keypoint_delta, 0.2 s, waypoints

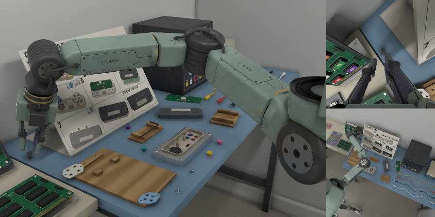R -329 425 740, -35 92 20, 90 26 35, 19. Base. Camera 487, 0 41 91, 100 0 0

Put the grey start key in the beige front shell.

R459503524550523489554508487 B500500500
